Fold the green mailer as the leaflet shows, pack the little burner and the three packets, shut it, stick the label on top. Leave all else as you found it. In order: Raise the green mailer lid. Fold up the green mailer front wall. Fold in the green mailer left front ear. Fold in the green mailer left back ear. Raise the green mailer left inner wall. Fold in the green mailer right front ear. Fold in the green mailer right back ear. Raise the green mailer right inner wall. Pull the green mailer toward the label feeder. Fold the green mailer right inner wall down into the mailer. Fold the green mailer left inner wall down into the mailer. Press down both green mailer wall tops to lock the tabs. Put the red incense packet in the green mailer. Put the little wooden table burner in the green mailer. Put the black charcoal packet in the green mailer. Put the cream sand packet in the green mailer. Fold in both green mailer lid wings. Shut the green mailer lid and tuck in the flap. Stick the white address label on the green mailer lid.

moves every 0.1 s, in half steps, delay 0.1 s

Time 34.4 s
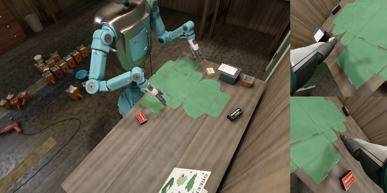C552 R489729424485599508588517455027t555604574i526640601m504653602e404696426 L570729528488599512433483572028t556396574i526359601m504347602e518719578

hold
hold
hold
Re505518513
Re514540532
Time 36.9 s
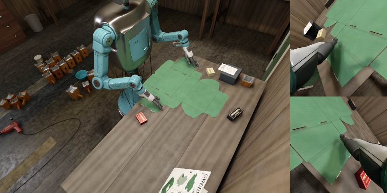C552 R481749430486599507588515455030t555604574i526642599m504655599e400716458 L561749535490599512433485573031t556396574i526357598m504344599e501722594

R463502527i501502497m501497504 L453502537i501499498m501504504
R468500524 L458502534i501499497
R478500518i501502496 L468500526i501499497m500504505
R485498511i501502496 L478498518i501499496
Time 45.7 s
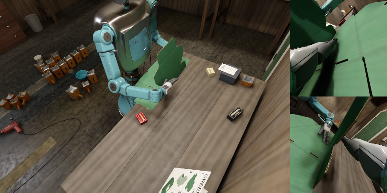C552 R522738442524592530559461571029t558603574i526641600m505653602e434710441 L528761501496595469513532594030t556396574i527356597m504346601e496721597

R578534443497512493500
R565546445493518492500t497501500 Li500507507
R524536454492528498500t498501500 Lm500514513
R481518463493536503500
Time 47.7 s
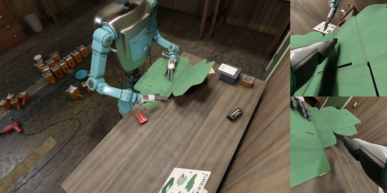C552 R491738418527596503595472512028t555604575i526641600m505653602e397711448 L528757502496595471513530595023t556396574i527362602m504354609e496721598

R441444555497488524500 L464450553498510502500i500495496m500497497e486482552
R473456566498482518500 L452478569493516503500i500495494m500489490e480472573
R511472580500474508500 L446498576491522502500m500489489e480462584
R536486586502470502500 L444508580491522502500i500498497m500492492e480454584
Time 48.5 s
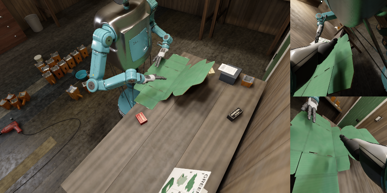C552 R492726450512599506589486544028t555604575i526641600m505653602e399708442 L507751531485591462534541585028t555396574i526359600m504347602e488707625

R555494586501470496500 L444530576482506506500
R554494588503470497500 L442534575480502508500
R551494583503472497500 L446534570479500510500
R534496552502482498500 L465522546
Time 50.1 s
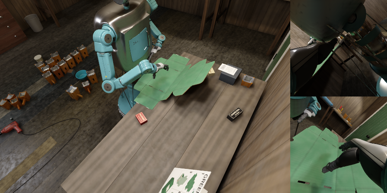C552 R506724474513599512573483566096t525494625i521607624m504608625e422714444 L491759550477582448534557575028t555396574i526359600m504347602e474694636

R502504500t492494498 L500504500
R517522508494502507500t494498499 L495534505500504500500
R533544516487502513500 L492566510500508500500
R545556520484502517500 L506580501500508500500
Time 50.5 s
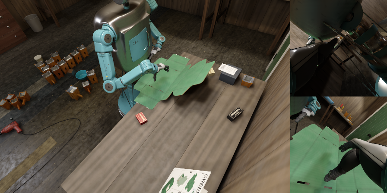C552 R510729475508599507575489566096t516488623i521606624m504607625e426714446 L490766551476582448536557574028t555396574i526359600m504347602e476697633

R543560520486504515500e551508528 L521578486500510500500
R533562516489504512500 L541550464502510500500
R520564511492502508500 L556516449502508500500
R511552506 L548492457
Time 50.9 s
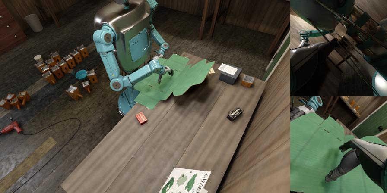C552 R516743478498600498576503565096t516488623i521606624m504607625e434716451 L498776545472582450540557571028t555396574i526359600m504347602e485708624

R503538503 L528478473
R500520500 L510458490502498498500
R496516499 L500438502505496497500
Rm500502501 L502428502507492497500
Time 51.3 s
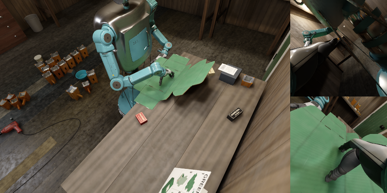C552 R517746479501600499576500565096t516488623i521606624m504605624e433716452 L501768542474583452540555573028t555396574i526359600m504347603e487706627

L509426496507490495500
Rm500503501 L523428489510488494500
Rm500504501 L535432481512488492500
Rm500505501 L549442474518490492500m499497497
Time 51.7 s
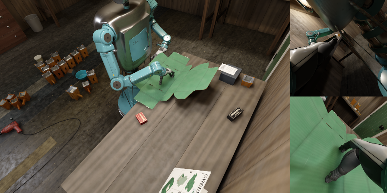C552 R518745479500600498577501564096t515487623i521606624m504604625e434716451 L505754541481588457537547580027t555396574i526359600m506348604e488700633

L558454470523492491500e548508494
Rm500506501 L565470467524494491500m497498497
L567486464526496491500m496496495
L563504467522496493500m492495494
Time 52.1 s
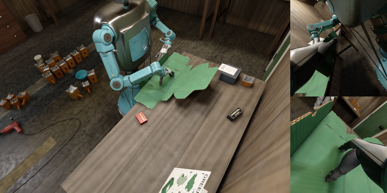C552 R518745478501600499577500564096t515488623i521606624m503606625e433716452 L517747535489595472537530588027t555396574i526359600m511349604e500703630

Rm502504500 L548514476513496495500m491496495
L502506502498496502500m489497496
Rt500499500m503500500 L453496527482496508500m489498497
Rm504499501 L430508538473498512500m491500499e419468544
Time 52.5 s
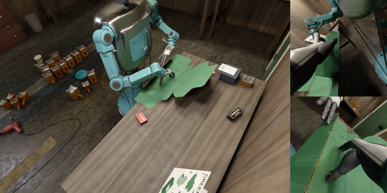C552 R518746478501600499577500564096t515488623i521606624m502611625e432716452 L517748535489595471537531588029t555396574i526359600m504345599e500702630

Rm504497501 L430528540470502514500m494501500e420474529
Rm504496502 L457530556479504510500e445470527
Rm504495502 L485516577495504503500m500501501e470458534
Rm503494502 L507502588507502497500m504501502
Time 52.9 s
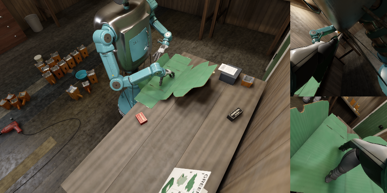C552 R518746478501600499577500564096t515487623i521606624m503611624e432716452 L507752544482589458536546581029t555396574i526359600m499346599e489698635

Rm503493502 L519492590513500495500m505501502
Rm503492502 L534488585518498494500
Rm503491502 L546490578520496492500
Rm503491502 L556490572523496491500
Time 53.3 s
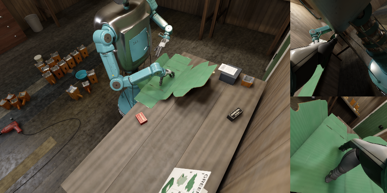C552 R518746478501600499577500564096t515487623i521606624m504610624e433716452 L514750566487594469537534586028t555396574i526359600m504347601e487683645

Rm503490502 L559490566523496491500e513470515
Rm502490502 L540494542516496493500e503486507
Rm502489502 L515500516e500498500
Rm502489503 Le500500500
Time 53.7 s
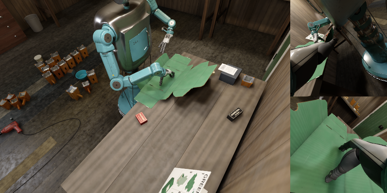C552 R518746479501600499577500564096t515488623i521606624m505609624e433716452 L522749575492597479536523591029t555396574i526359600m504347601e489679647

Rm502488503
L502502498
Rm501488502 L521514498500504500500
Rm501487502 L536526496500508500500
L518528475500508500500
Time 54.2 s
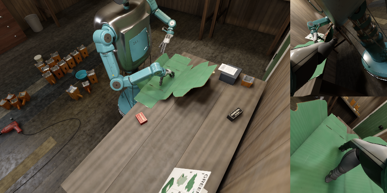C552 R518746479501600499577499564096t515488623i521606624m505608625e433716452 L525751575492597479538523590029t555396574i526359600m504347601e494682646

L488520450
Rm501488502 L502504443
L536490449
Rm501488503 L552482450
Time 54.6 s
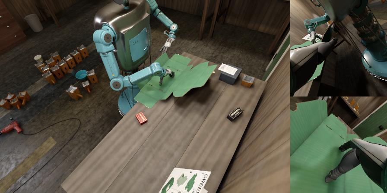C552 R518746479501600500577499564096t515487623i521606624m505607625e433716452 L527754566491597479540522589029t555396574i526359600m504347601e501687643

Rm500488503 L547476447m500500501
L528474439m499500501
L507474432m498500500
Rm500489502 L482478435m498500500
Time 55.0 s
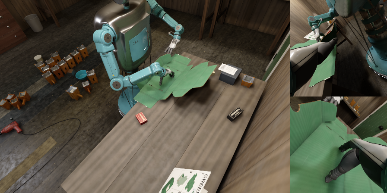C552 R518746479501600500577499564096t515487623i521606624m505606626e433716452 L535750556491597480541522589028t555396574i526359600m506347603e510690639

L460486440m498500500
Rm500490502 L445496451m499498498
L442506465
L491508486m500498498
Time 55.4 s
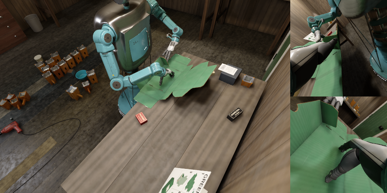C552 R518746479501600500576499565096t515487623i521606624m504605626e433716452 L526747542491597480540522589028t555396574i526359600m504347603e511696635

L554504508m501499499
Rm500491501 L586502527i501498496m501499499
L588500540i501499499m501499498
L579500550i500500499m500499498e520486502
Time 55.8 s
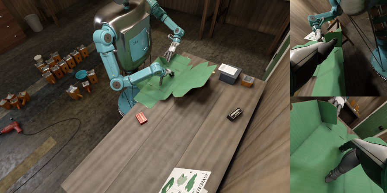C552 R518746479501600500576499565096t515487623i521606624m505605626e433716452 L534748544491597479540523589029t555396574i526358599m504346602e515695634

L576500554
Rm500492502 L581502534502504500500i500498497m500499498
L587504505502506500500m500499498
L588504480502508498500m500498497
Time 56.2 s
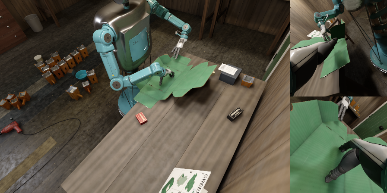C552 R518746479501600500576499565096t515487623i521606624m504605625e433716452 L551748554490597479541523588028t555396574i527358598m504348604e521693633

L587504468500510498500
Rm500492502 L587506460500510500500m500497496
L588508456500508500500
Rm500493502 L583512451
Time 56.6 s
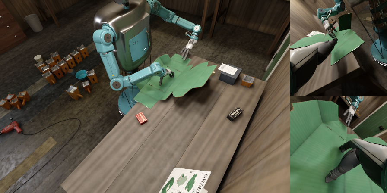C552 R518746479501600500576499565096t515487623i521606624m504606625e433716452 L572749547488597480548523585028t555396574i527356596m504349605e539697614

L576518445502502498500
L565524438
L552526432
L512524429
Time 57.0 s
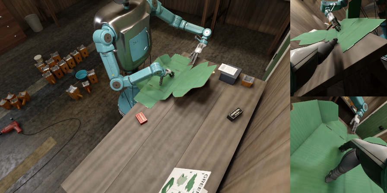C552 R518746479501600500576499565096t515487623i521606624m504606625e433716452 L587753535488597481549523584028t555396574i527356596m504349605e549698593

L472520430
L469512454
L487504483
Rm500493501
